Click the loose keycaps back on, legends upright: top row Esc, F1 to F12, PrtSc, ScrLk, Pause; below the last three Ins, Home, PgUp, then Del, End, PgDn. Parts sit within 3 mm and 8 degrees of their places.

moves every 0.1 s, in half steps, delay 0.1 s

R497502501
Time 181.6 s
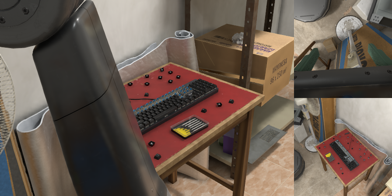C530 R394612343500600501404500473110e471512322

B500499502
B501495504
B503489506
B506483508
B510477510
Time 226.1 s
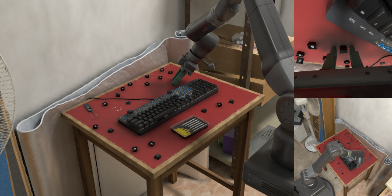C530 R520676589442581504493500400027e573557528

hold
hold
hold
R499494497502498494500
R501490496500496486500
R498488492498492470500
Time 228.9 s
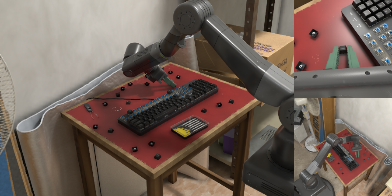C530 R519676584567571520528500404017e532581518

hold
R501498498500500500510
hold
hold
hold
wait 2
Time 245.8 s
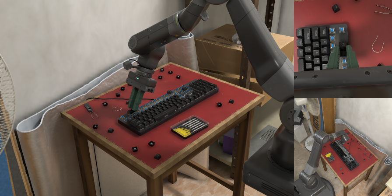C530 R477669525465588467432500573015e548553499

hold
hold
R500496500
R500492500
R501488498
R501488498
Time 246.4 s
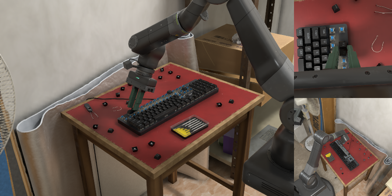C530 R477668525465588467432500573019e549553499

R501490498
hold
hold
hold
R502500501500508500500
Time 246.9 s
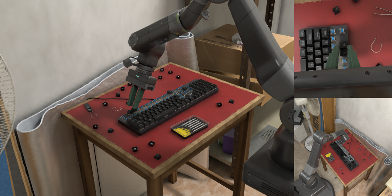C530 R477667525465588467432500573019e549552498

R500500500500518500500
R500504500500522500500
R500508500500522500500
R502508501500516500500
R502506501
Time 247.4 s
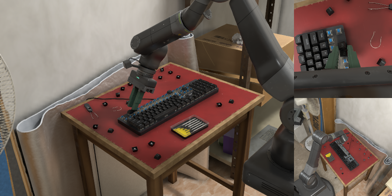C530 R476669525460588473445500584019e550551497

hold
hold
hold
R501498498502500501494
hold
R503498499500500500500
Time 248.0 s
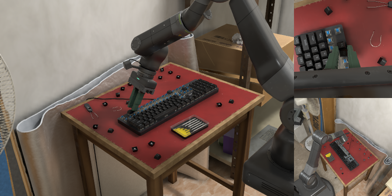C530 R476669525460588474446500584019e550551497

hold
hold
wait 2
R501496498
R501494498500498500500
R501488498500492500500
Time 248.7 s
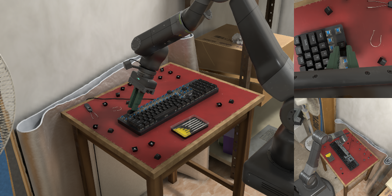C530 R476669525460588474445500584015e550551497

R503486499500484500500
R504486498500480500500
R504490498500478500500
hold
hold
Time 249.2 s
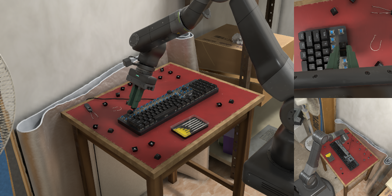C530 R477666525465588468433500575015e550552498

hold
R500502500
R500506500
R503510499
R503510499
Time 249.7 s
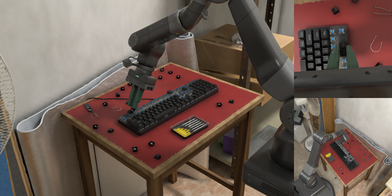C530 R477668525465588468433500574015e549552498

R503508499
R501506498
hold
hold
hold
R502498501499500502504
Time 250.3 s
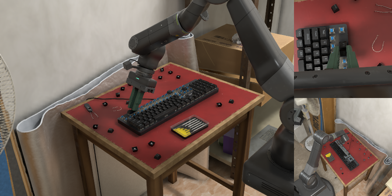C530 R477669525465588468433500574015e548553499

hold
hold
hold
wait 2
R501496498
R501492498
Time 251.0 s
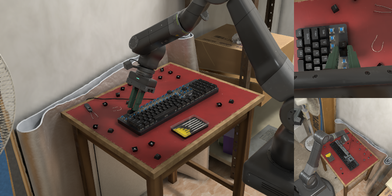C530 R477669525464587467433500574019e548553499

R501488498
R503488499
R503490499
hold
hold
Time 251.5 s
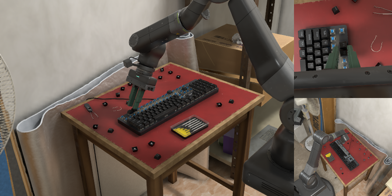C530 R477667525464587467433500574019e549552498

hold
R501498498500500500481
hold
hold
hold
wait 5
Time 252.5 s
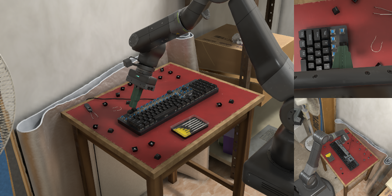C530 R477667525464588467433500574000e549552498

hold
R502502501
R502506501
R500512500
R501518498
R501520498
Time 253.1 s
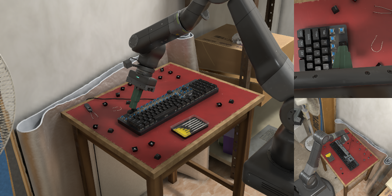C530 R477669525464587467433500574000e548553499

R503520499
R501514498
R501504498501502498500
R501494498
R501482498501500498500
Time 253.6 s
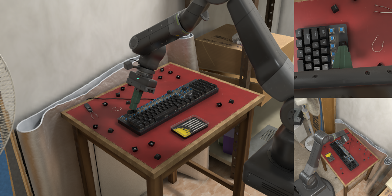C530 R477669525464587468434500575000e549553499

R501478498
R503486499
hold
hold
hold
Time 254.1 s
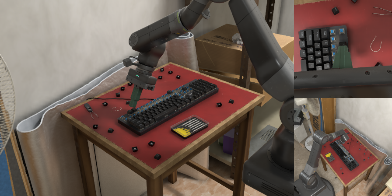C530 R477667525464588468434500575000e550552498

R497494515500484500527
R492490533500466500500
R488494554500448500500
R486500568500436500500
R484510575500430500500
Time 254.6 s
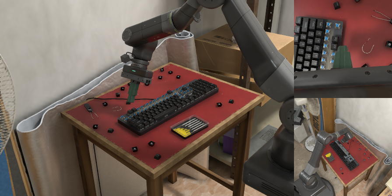C530 R474666536478588458412500547012e543561507

R485518574501430503500
R487522559501442503500
R492522541500458500500
R497512519500478500500
R501504506
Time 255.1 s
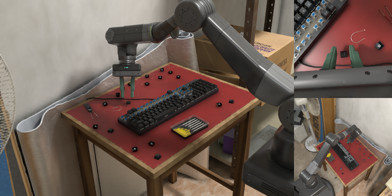C530 R471671550498588452400500504027e533579517

hold
hold
R502510501
R503520499
R503524499
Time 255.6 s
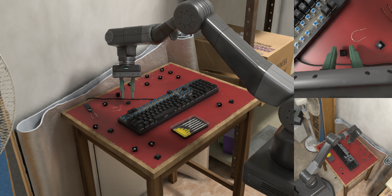C530 R471673550498588452400500503027e531581518

R503518499
R503510499
hold
hold
R503498499500500500486
hold
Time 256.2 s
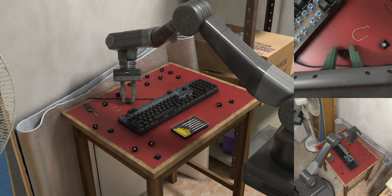C530 R471676550498588452400500503027e531582518

hold
hold
hold
R501492498
R504484501500502500500
R521472504500508500500
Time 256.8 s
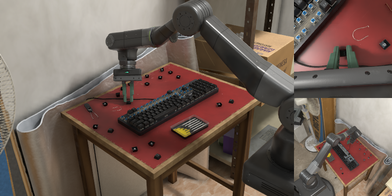C530 R472675550498588452400500503015e532581518

R545464508500516500500
R578456516502528501500
R605456522500538500500
R620460525500544500500
R625470525500544500500
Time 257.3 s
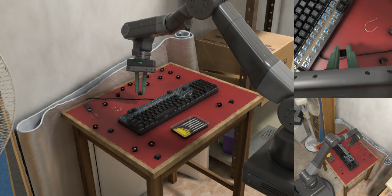C530 R490665554487588454404500527015e549563518

R627480526500544500500
R627490526498546499500
R627500526498546499500
R619510524500542500500
R590520516501532498500
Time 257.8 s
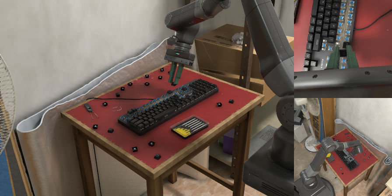C530 R524662561468587463423500564015e572550517

R557522509501520498500
R527516503501510498500
hold
hold
hold
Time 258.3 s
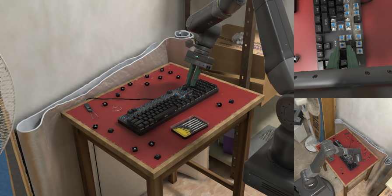C530 R534666563464588468433500574015e576549518

hold
hold
R498498499
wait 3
R499502497
R501506496500498500500
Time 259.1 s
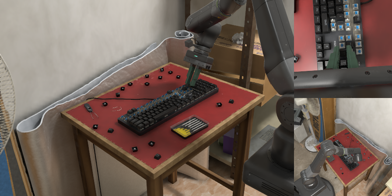C530 R534666563464588468433500574015e576549518

R502510497
R502512497
R501510498
R501506498
hold
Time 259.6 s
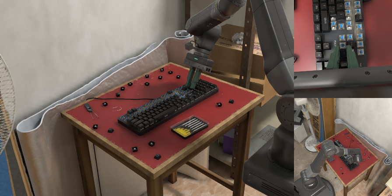C530 R534669563465588467432500573015e575550520

hold
hold
R501500498500500500504
hold
hold
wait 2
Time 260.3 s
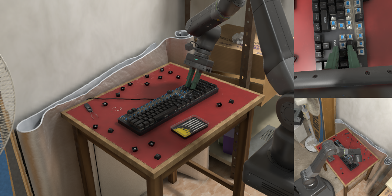C530 R534669563465588467432500573019e575550520

hold
R499496497
R499492497
R499488497
R500486500
R500490500
hold
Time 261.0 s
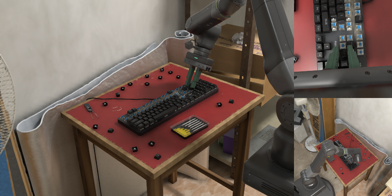C530 R534667563465588467432500573019e575549519

hold
R499498497500500500481
hold
hold
R501500498
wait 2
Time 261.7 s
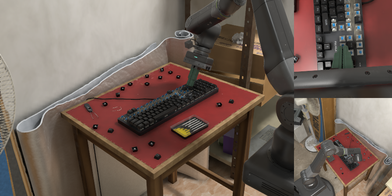C530 R534667563465588467432500573000e575549519

hold
R501504498
R501510498
R501516498
R501518498
R501518498
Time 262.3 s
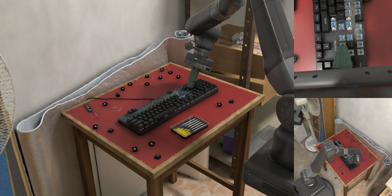C530 R534669563465588467432500573000e575550520

R501520498
R501512498
R501500498
R501488498
R501480498
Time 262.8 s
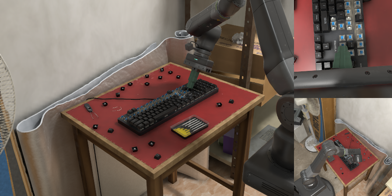C530 R534669563464587467432500573000e575550520

R501482498
hold
hold
hold
R509490489507506493527
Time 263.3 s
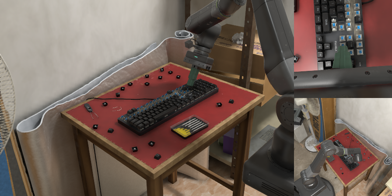C530 R534667563465588467432500573000e575549519

R520482480517512482500
R534480467525520469500
R545488458530528458500
R550496454530530451500
R550500454529530449500
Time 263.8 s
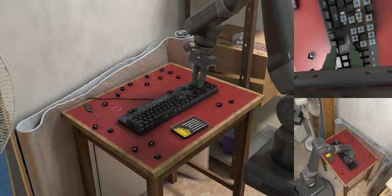C530 R542664556485598490446501584027e578541504

R549506456527532448500
R550510454525532447500
R550518457520532444500
R549524458517530446500
R539526466513524456500
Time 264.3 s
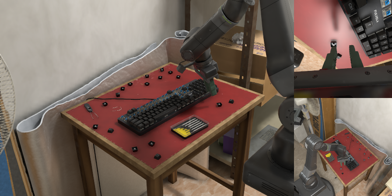C530 R556667543538592510474501597027e568541493

R528522476508518469500
R516514487504510483500
hold
hold
hold
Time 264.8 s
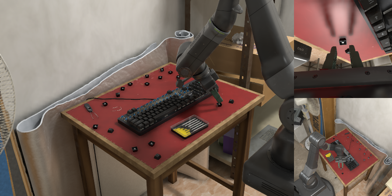C530 R560671540552585510482500598027e561544495

R500512500
R502524501
R503526499
R503520499
R501512498
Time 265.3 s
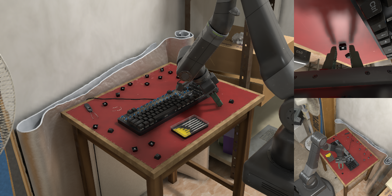C530 R560675540552585510482500598027e558546497

hold
hold
hold
R501500498500498500488
hold
R501498498500500500500
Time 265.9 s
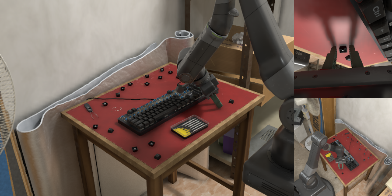C530 R560676540552585510481500598027e557547497

hold
hold
hold
R502496501499500504500
R502492501498500513500
R503488499496500528500
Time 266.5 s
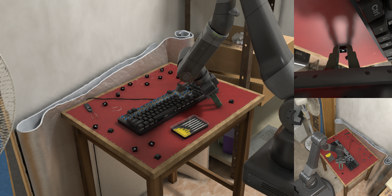C530 R560675540549587509482500598018e560546497

R504488498491500547500
R503490499489500560500
R503492499488500564500
R502494501487500566500
R502498501487500566500
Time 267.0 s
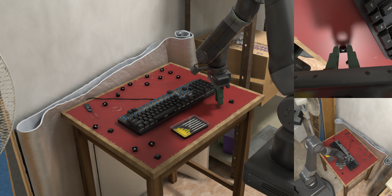C530 R561674540499600499482501598018e580537494

R502500501488500564500
R501500498488500564500
R500502500490500563500
R499506502491500557500
R497508501494498542500
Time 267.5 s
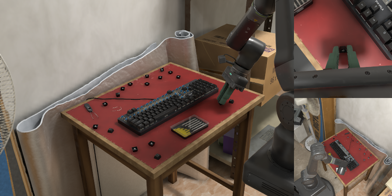C530 R561674540449585491482500598018e592538504

R498510499497498522500
hold
R499502497499500502500
hold
R499502497
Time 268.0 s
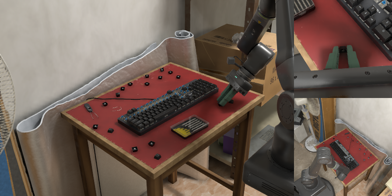C530 R561676540437576488482500598018e596542514

hold
R499502497500500500509
hold
hold
hold
R499498497501500491500
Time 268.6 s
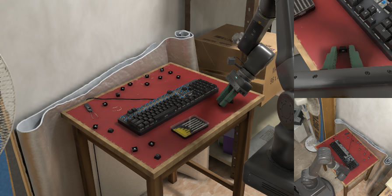C530 R561676540436576489482500598027e596542515

R499494497504498476500
R499492494506498458500
R501494496509500443500
R499494497513500434500
R497494501514500432500
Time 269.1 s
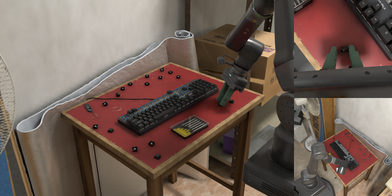C530 R561675539466594492481502598027e587537499

R497496501514500432500
R500500500515500431500
R500502500516500429500
R501502503516500429500
R501504503514500435500
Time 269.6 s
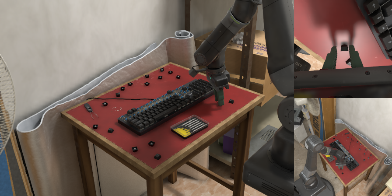C530 R561674540522597504481501598027e572540495

R502506501510500452500
R503508499505500470500
R503504499
hold
hold
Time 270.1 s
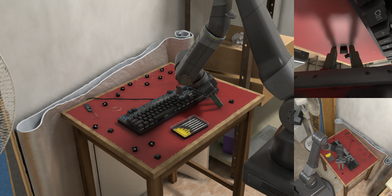C530 R560676540557581511481500598027e555548498

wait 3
R503500499
hold
hold
R501500498500500500489
hold
hold
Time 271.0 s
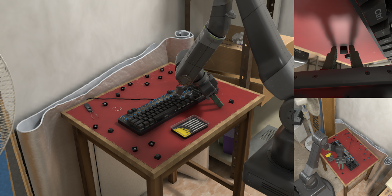C530 R561676540557582511481500598019e555549498

hold
R503498499
R503494499500500507500
R501488498498500518500
R501488498493500536500
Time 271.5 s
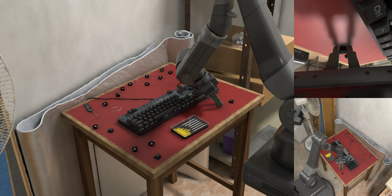C530 R561675540552585510481500598018e559546497

R503490499490500555500
R503492499487500566500
R503494499486500568500
R500496500487500570500
R502498501487500570500
